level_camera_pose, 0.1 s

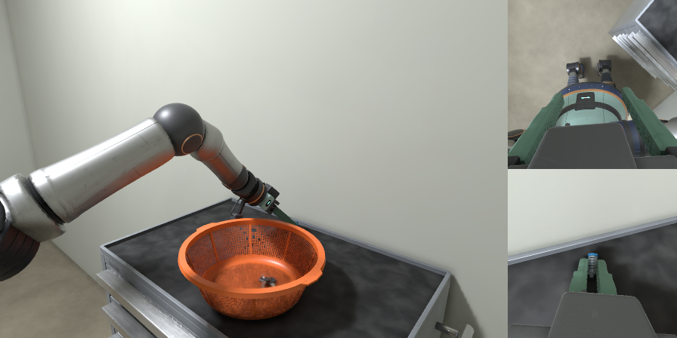R 101 403 854, 65 69 31, 44 -1 -90, 11. L -549 52 613, 0 100 0, 100 0 5, 80. Camera 426, 0 28 96, 100 0 0
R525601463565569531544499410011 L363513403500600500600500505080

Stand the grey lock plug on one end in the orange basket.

R525596463565569531544499410000
